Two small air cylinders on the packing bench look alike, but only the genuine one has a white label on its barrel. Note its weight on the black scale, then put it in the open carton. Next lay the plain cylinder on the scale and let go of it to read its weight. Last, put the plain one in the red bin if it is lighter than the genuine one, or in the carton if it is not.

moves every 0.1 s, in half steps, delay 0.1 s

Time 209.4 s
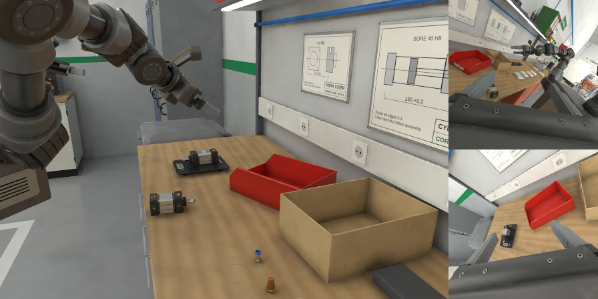C518 R488537464549550571557544430110e441484356 L373518524580507441445470422110e278563571

hold
R500494500 L500494500
R500480500e498482499 L500480500e500480500
R500462500e498464499 L500462500e500464500
R500448500e498452499 L498450499e500450500
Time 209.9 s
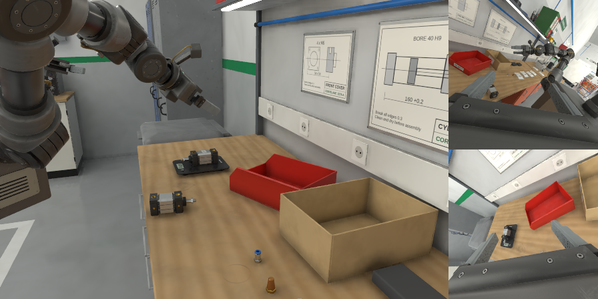C518 R488533464549550571557544430110e440481356 L373514524580507441445470422110e278559571

R498448499e498452499 L498450499e502450501
R498456499e502454501 L500456500e500456500
R500472500e506464500 L500470500e498468499
hold
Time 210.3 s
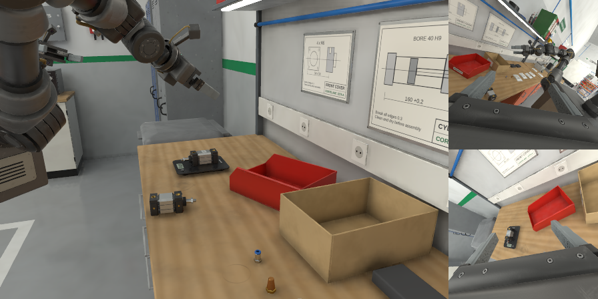C518 R487525464549550571557544430110e440472356 L373506524580507441445470422110e278550571

hold
hold
L500498500
hold
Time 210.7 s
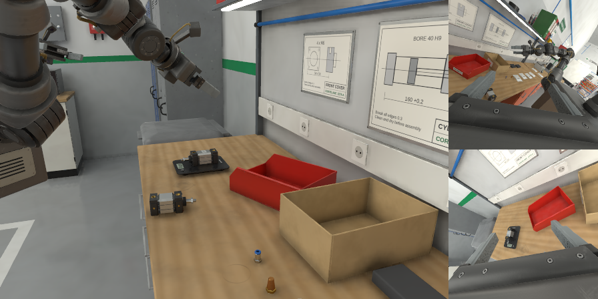C518 R488525464549550571557544430110e441472356 L373505524580507441445470422110e278550571

hold
R502498501
R505496504503500499500
R512492509505500498500
R518488514510498497500
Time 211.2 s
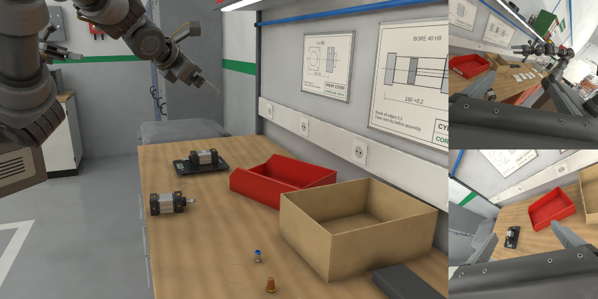C518 R488524465550549572557544431110e442473356 L373505524580507441445470422110e278550571

R525484518513498499500
R532482523516498498500e548542493
R541480527519500497500e557550497
R549478530521500495500e563560499
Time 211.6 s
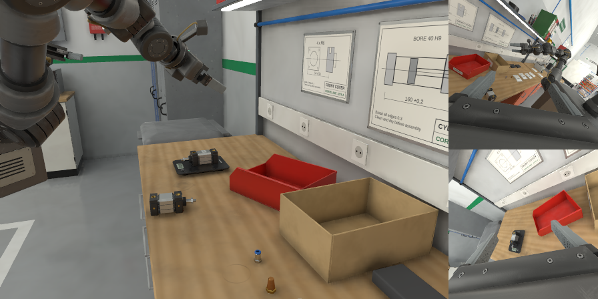C518 R493521468549542576559549435110e450480355 L373505524580507441445470422110e278550571

R556478533524502494500e566566502
R560478534526502495500e570574508
R565480536526504495500e574582514
R572486537527506498500e577590524
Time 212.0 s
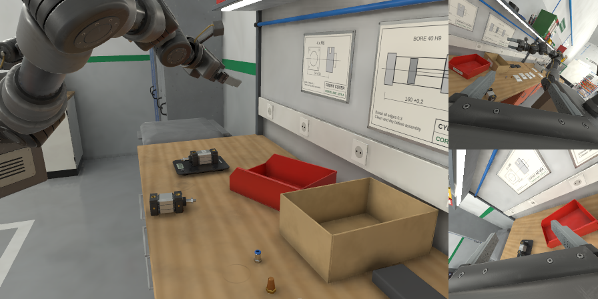C518 R504517475551528581560557443110e463493356 L373505524580507441445470422110e278550571

R577492539527510498500e578598531
R580500542526512499500e577606539
R581512547525512501500e574610553
R581522551522514504500e568616561
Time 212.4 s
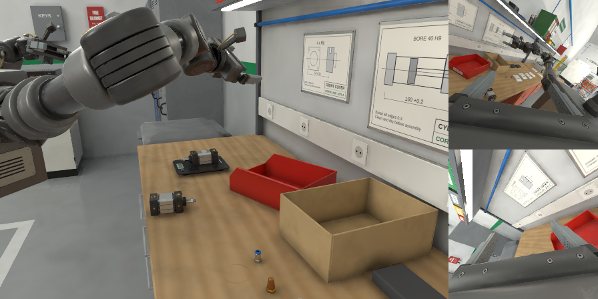C518 R519516482557513581557565450110e478513363 L373505524580507441445470422110e278550571

R577534556519516505500e563614574
R571546560517518507500
R564556568513518510500
R554568575508518512500e538610601
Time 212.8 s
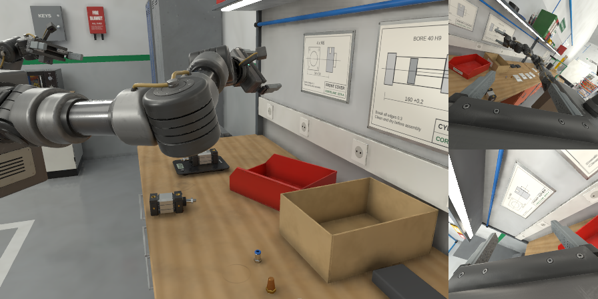C518 R534523493564506576549573453110e489535379 L373505524580507441445470422110e278550571

R543576583506516513500e527606607
R530582589501514513500e516596614
R515590594498512516500e505594618
R500590599493510517500e496588621
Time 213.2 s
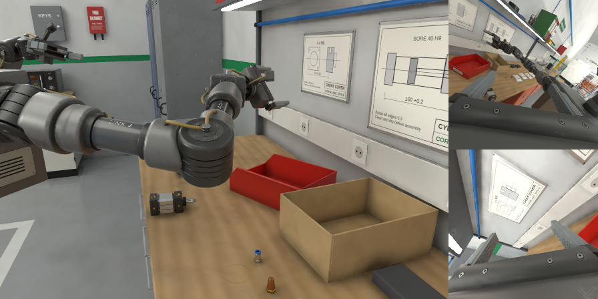C518 R542538509571510570537579451110e493555400 L373506524580507441445470422110e278550571

R486590602492510516500e487578622
R471588601490508515500e479568619
R460584598487504516500e473558612
R451578597485502516500e468548610
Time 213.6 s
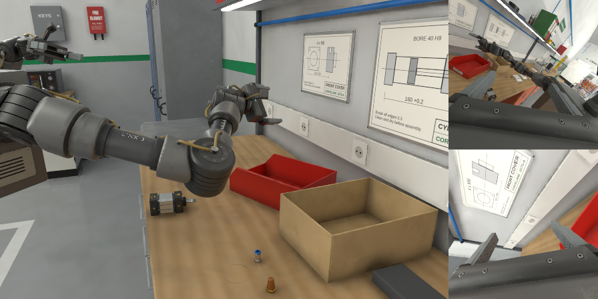C518 R540556529573522565526579444110e490569423 L373505524580507441445470422110e278550571

R445572592484500513500e463544601
R439564586485498511500e462536592
R438558577486498509500e461530584
R439548568486496509500e463522573
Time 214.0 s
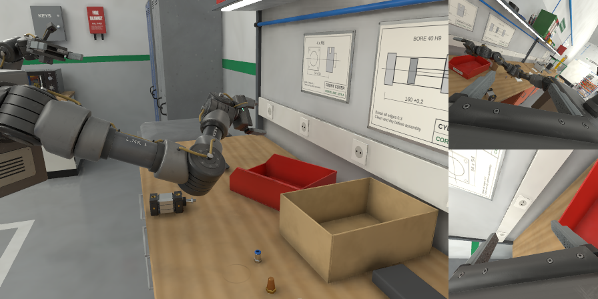C518 R529570547570535562519575437110e483576442 L373505524580507441445470422110e278550571

R443540559486496508500e464518563
R449532549489496506500e468514554
R457526539491498505500e473512541
R466520527494498504500
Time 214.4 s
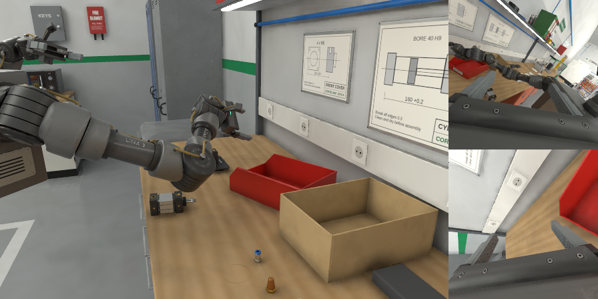C518 R518577558567544560517570431110e476579453 L373505524580507441445470422110e278550571

R476512518495498502500
R488506508
R497502503
hold
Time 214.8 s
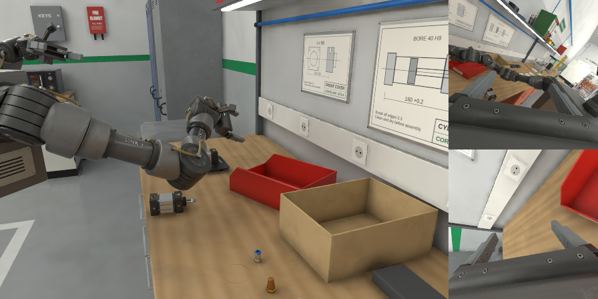C518 R514580561566546560516568429110e475579456 L373505524580507441445470422110e278550571

hold
hold
R475506509493498502478
R450516519483496504500
R427522527472492506500
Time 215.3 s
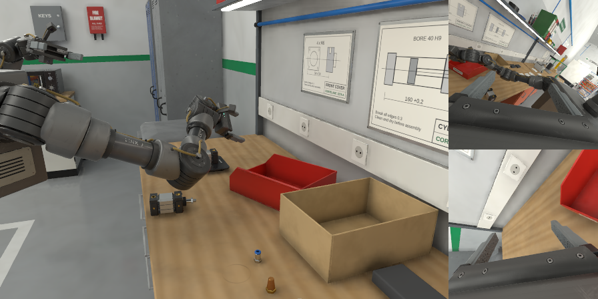C518 R512581562565548559517567427110e473580459 L373505523580507441445470422110e278550571

R420522529465492508500
R418522528460490508500
R422522523458490507500
R428522519458490507500
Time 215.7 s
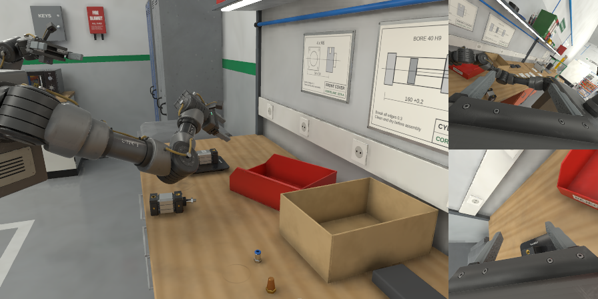C518 R497585568559564549518549415088e460580474 L373505524580507441445470422110e278550571

R430520520460492508500
R429522522460492510500
R429524524460490510500
R429530524460490508500
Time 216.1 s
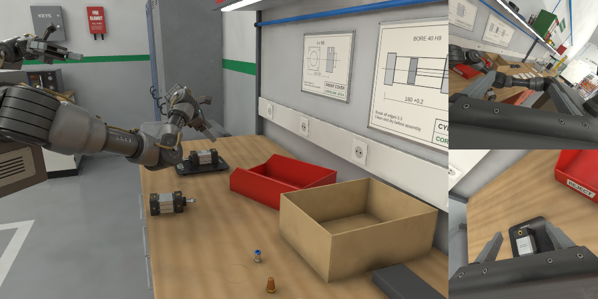C518 R483589572552579533522526406088e448575487 L373505524580507441445470422110e278550571

R430536524463492507500
R439542525467494507500
R452544524474494505500
R473532515486496503500
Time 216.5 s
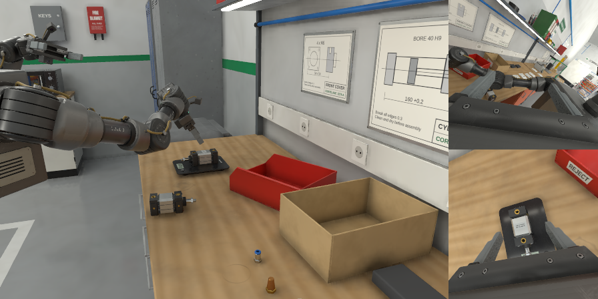C518 R471597577546587516526504404088e440565497 L373505524580507441445470422110e278550571

hold
hold
hold
hold
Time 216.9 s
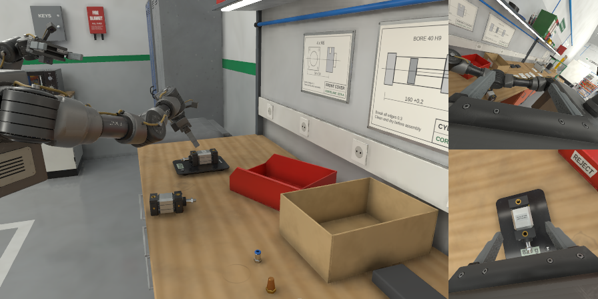C518 R468600578545588513528500404088e439563498 L373505524580507441445470422110e278550571

R513524505500500500494
R527548508
R533562509
R531556510
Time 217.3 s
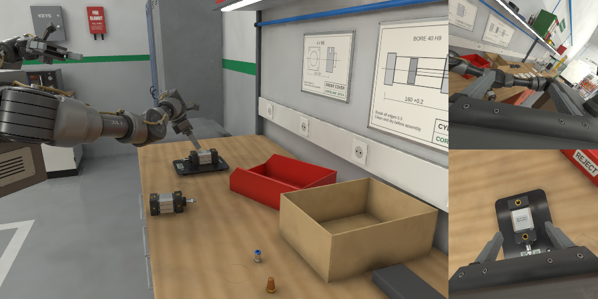C518 R472605579545588513527500404082e440562498 L373505524580507441445470422110e278550571

R527552508
R527548508
R523548507
R523542507
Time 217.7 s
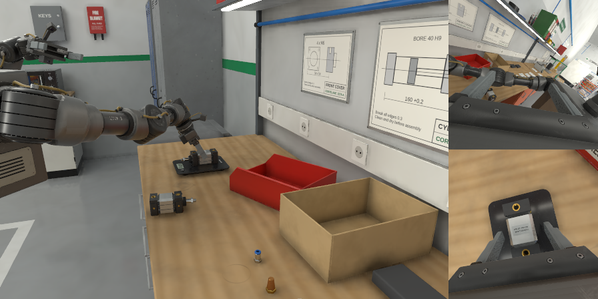C518 R477616581545588513527500404082e438558500 L373505524580507441445470422110e278550571

R516526504
R506510502
hold
R500498500500500500460
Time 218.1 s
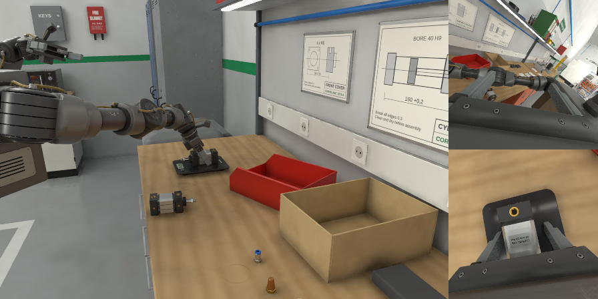C518 R479620581545588513528500404082e435556501 L373505524580507441445470422110e278550571

R500500500500500500460
R500500500500500500460
hold
R500498500500500500460
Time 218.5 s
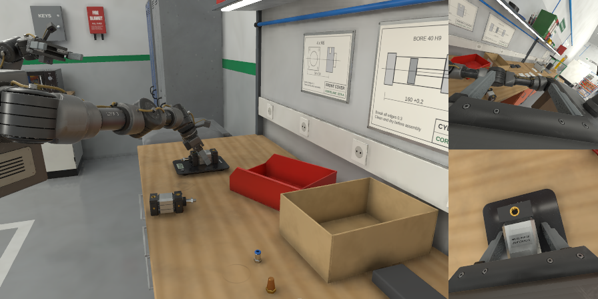C518 R479620581545588513528500404059e435556501 L373505524580507441445470422110e278550571

R501500498500500500460
R501496498500500500490
R500478500500500500490
R500454500500500500490
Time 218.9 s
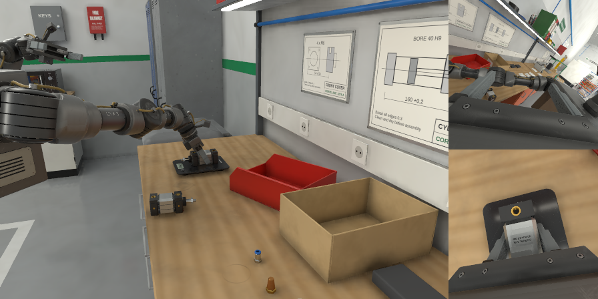C518 R479620581545588513528500404054e436556501 L373505524580507441445470422110e278550571

R500426500
R496410499e524484494
R497432497
R498464499
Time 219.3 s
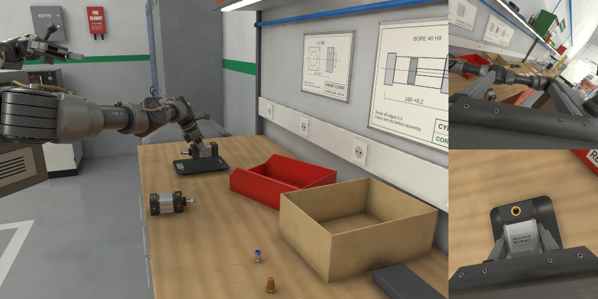C518 R480608581545588513528500404054e440554500 L373505524580507441445470422110e278550571

hold
hold
hold
hold
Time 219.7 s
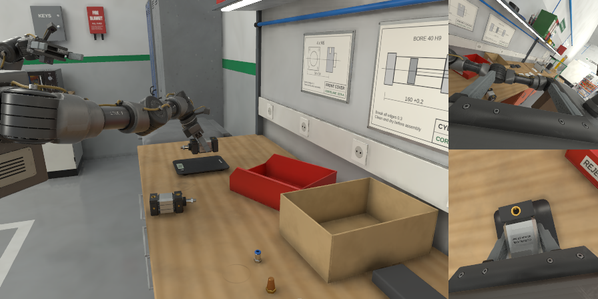C518 R480607581545588513528500404054e440553500 L374506524580507441445469422110e278550571

hold
R494490498
R494490498
hold
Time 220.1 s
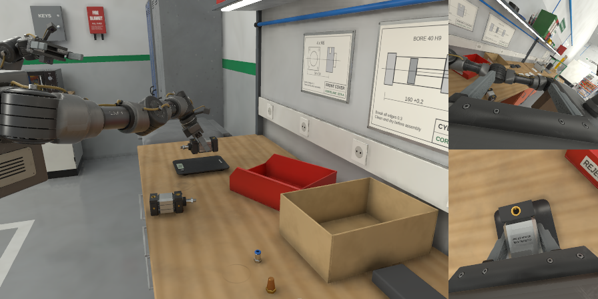C518 R479606581545588513528500404054e440554500 L373505524580507441445470422110e278550571

hold
R514474480500502500500
R533456459
R558446435500504500500
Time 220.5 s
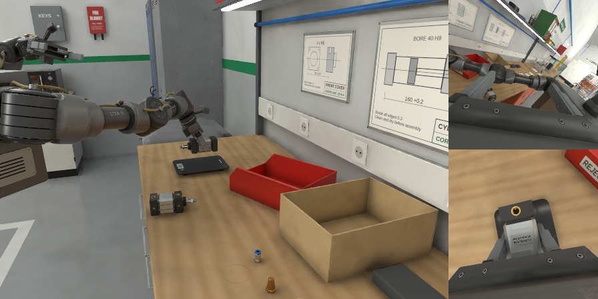C518 R480604580546588513527500404054e444556497 L373506524580507441445469422110e278550571

R571450418499506502500
R579454408500508500500
R579458408500508500500
R577462408500508500500
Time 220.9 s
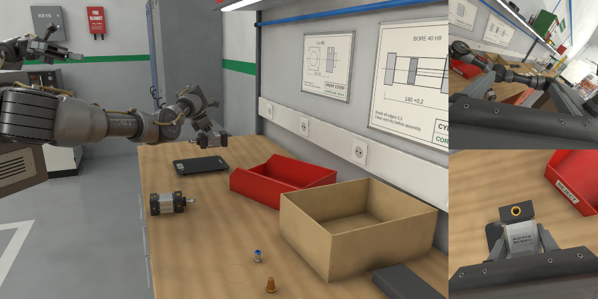C518 R494596565546588512524500403054e454564489 L374505524580507441445470422110e278550571

R578464406500508500500e527540463
R576468403500508500500e522540466
R578470399498508499500e523530468
R575472401498510499500e522520470
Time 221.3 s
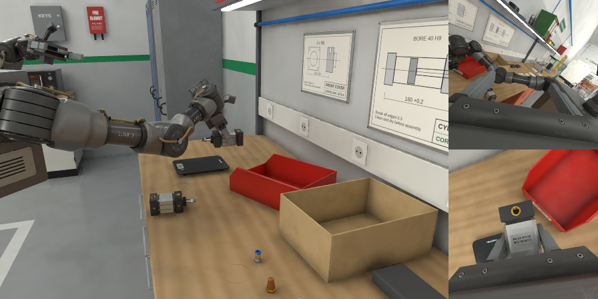C518 R508590547546588510519501402054e458571482 L373506524580507441445470422110e278550571

R574472398498510499500e522518470
R572474399500510500500e526526461
R570476397500510500500e530532450
R570476397500510500500e535530443
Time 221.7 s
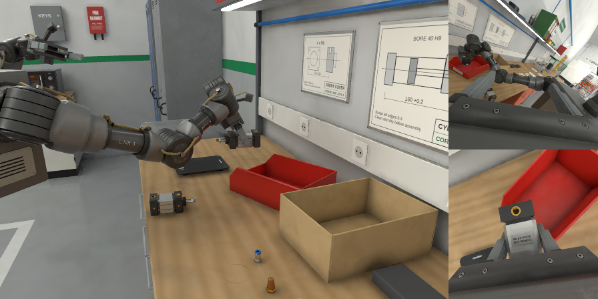C518 R523586528546588506513500401054e463576475 L373506524580507441445469422110e278550571

R568478398501510498500e536522445
R567480395499510497500e536514445
R565480394498510499500e536506447
R563482394500510500500e535502449
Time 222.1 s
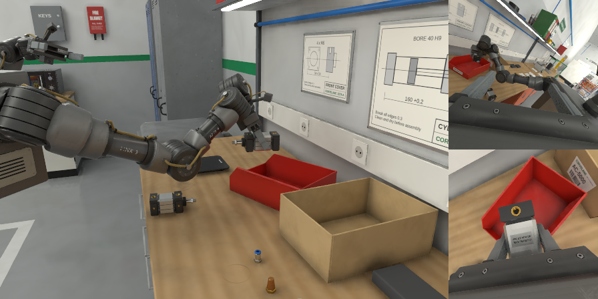C518 R536583508547588503507500400054e470579464 L374505524580507441445470422110e278550571

R561484393500512500500e534498451
R559486392500512500500e532496452
R559488394500510500500e532494450
R557490393500508500500e531494448
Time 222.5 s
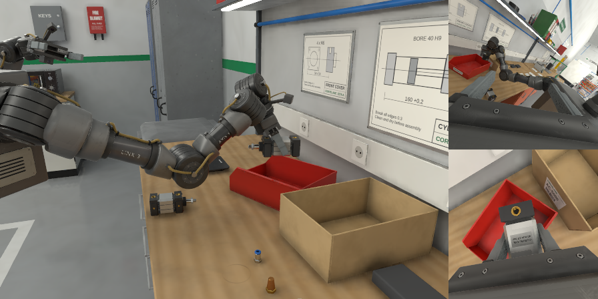C518 R549582488547588500500500400054e476579454 L374505524580507441445470422110e278550571

R556494391500510500500e530492445
R554496390500510500500e530492441
R552500389500510500500e527492437
R552504389499508497500e525492435
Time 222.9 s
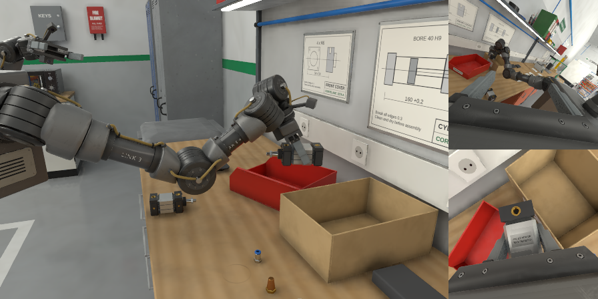C518 R560582467546589497494500400054e482578442 L374505524580507441445470422110e278550571

R549510390499508497500
R549514392500508500500
R546522393500508500500
R543534395500508500500
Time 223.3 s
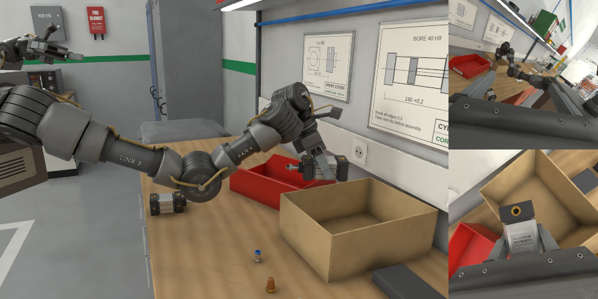C518 R570585446546588495488500401054e486576428 L374505524580507441445470422110e278550571

R539548401500506500500
R533566416500506500500
R526582433
R514600458498504499500
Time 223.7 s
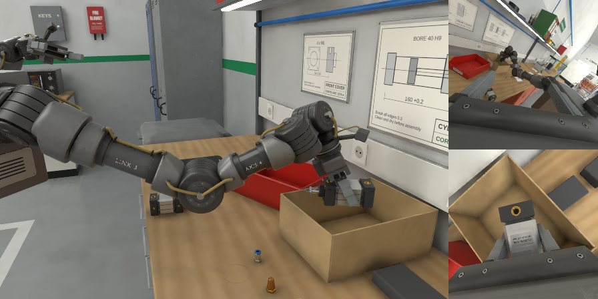C518 R578597428546588493484500401054e486577414 L374505523580507441445470422110e278550571

R504606480
R497598497500502500500
R496580500
R495554502
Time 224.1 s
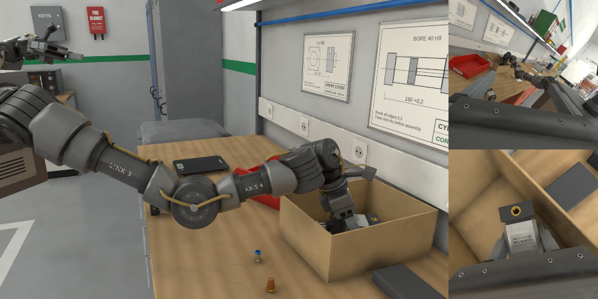C518 R580617424546588492483500402054e484582407 L374505524580507441445470422110e278550571

R493536502
R495516502
hold
hold
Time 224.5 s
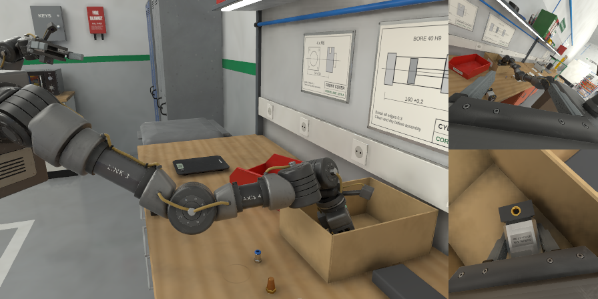C518 R580624424546588492483500402054e483583407 L374505524580507441445470422110e278550571

hold
R497500501500500500512
hold
hold
hold
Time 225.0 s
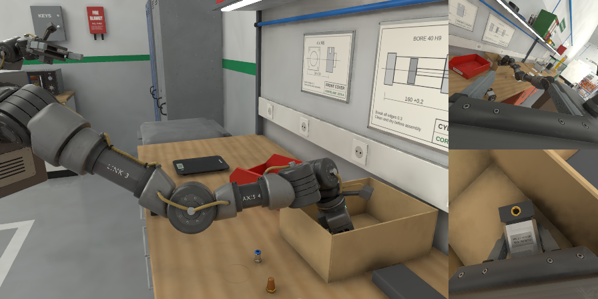C518 R579624424546588492483500402066e483583407 L373505524580507441445470422110e278550571

hold
hold
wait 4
R502500501
R502502501
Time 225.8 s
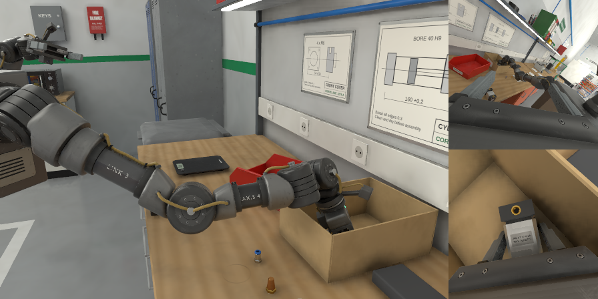C518 R579624424546588492483500402066e483583407 L373505524580507441445470422110e278550571

R502502501
hold
hold
hold
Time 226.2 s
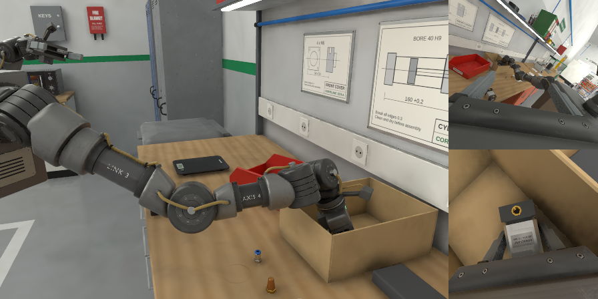C518 R580624424546588492483500402066e483583407 L373505524580507441445470422110e278550571

R500496500 L500498500
R500488500e497494503 L500490500e500490500
R500476500e497480503 L500476500e500476500
R498462499e497464501 L498462499e500462500
R498450499e501454498 L498450499e500452500
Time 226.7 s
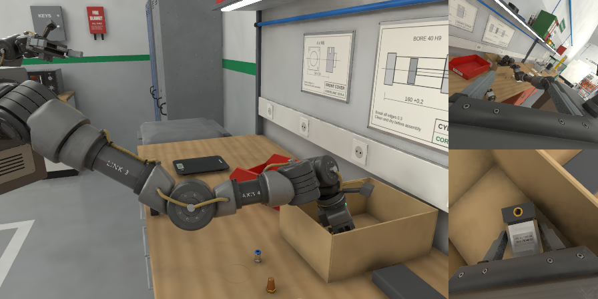C518 R580620424546588492483500402066e482579407 L373501524580507441445470422110e278546571

R498442499e502452501 L498442499e502446501
R500446500e502452501 L500446500e502448501
R500452500e500454500 L500452500e500454500
R500456500e500454500 L500456500e500456500
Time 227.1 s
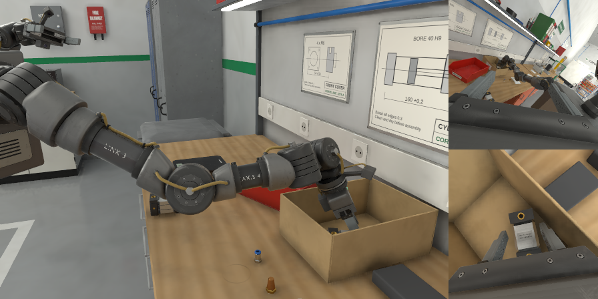C518 R580610424546588492483500402066e483570407 L373491524580507441445470422110e278536571

R500454500e500454500 L500454500e500454500
R500452500e500454500 L500454500e500454500
R500452500e500454500 L500454500e500454500
R500452500e500454500 L498452499e500454500
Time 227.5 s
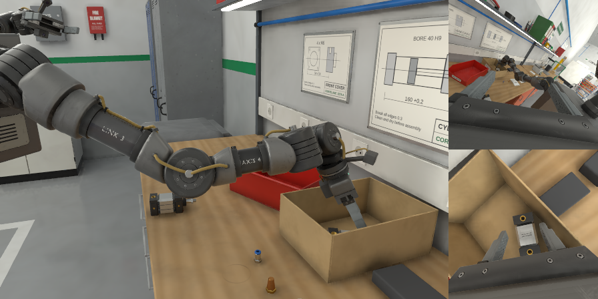C518 R580601424546588492483500402066e483561407 L373482524580507441445470422110e279527571

R500456500e500456500 L498456499e500456500
R500458500e500456500 L500458500e500458500
R500458500e500456500 L500458500e500458500
R500456500e500456500 L500456500e500456500
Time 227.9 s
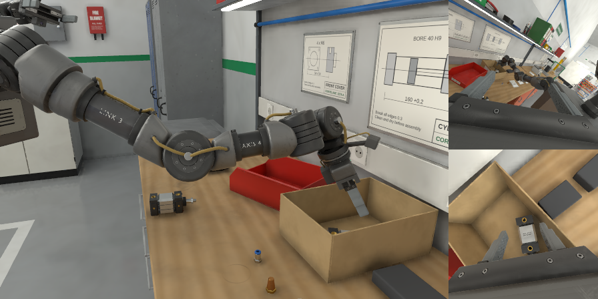C518 R580592424546588492483500402066e483553407 L373473524580507441445470422110e279519571

R498456499e498456499 L498456499e498456499
R498460499e498456499 L498462499e496460499
R500470500e499462497 L500472500e496468499
R500484500e498476499 L500484500
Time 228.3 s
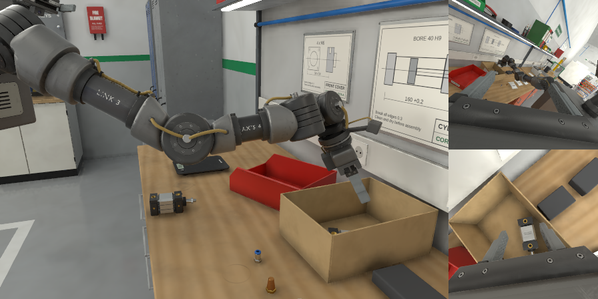C518 R580585424546588492483500402066e483544407 L373466523580507441445470422110e278511571

hold
hold
hold
hold
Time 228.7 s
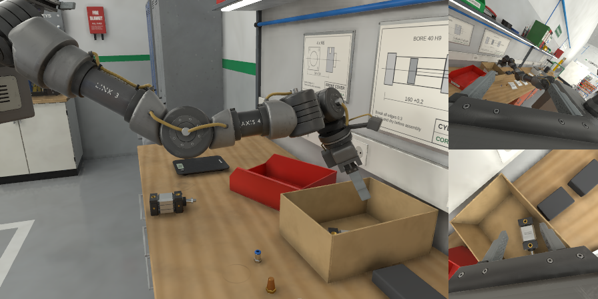C518 R580584424546588492483500402066e482543407 L373466524580507441445470422110e278510571

hold
R471500512500498500522
R440504526
R409510542500496500500
R394510547500494500500
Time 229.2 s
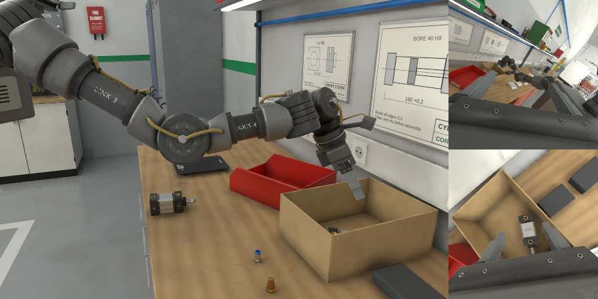C518 R573585427547588492484500401088e476552409 L374465523580507441445470422110e278510571

R384512549499492502500 L497500501
R385514547499492502500
R385516547499492502500
R385518547499492502500
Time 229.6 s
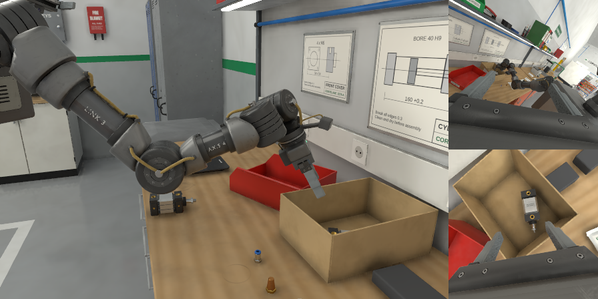C518 R552587436547588495489500401088e461568419 L373465524580507441445470422110e278510571

R384518549501492503500
R386516550500492504500e404550565
R383516551499490504500e400544558
R384518549499488502500
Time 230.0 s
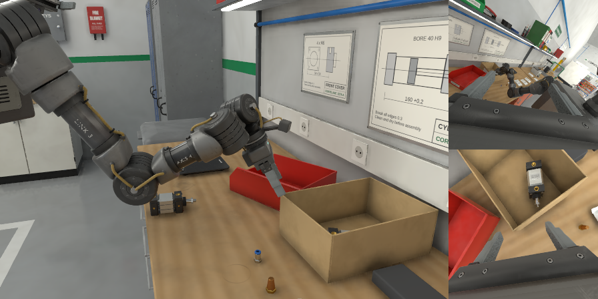C518 R530590446546589498494500400088e442579432 L373466524580507441445470422110e278510571

R386518550499488502500
R386520550499490502500
R386520550499490502500
R385520552501490503500
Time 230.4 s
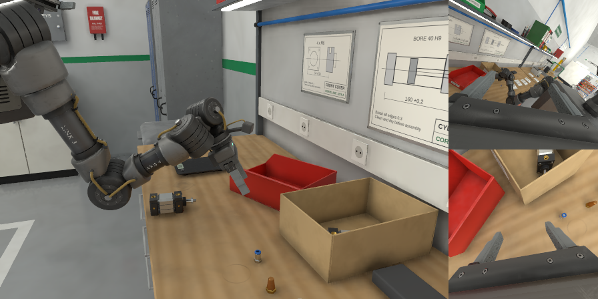C518 R508593455546589500502500400088e423584437 L373465524580507441445470422110e278510571

R385520552501488503500e405514512
R386520550501488503500e408510505
R389522549499490502500e415508497
R388522551499492502500
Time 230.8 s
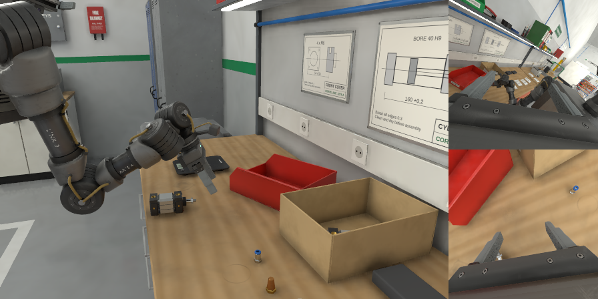C518 R486597465545589504509500400088e406587438 L373465524580507441445470422110e278510571

R390524551499492502500e436506471
R388524551501492503500e450508452
R391526548501492503500e471510442
R396528547501492503500e480506453
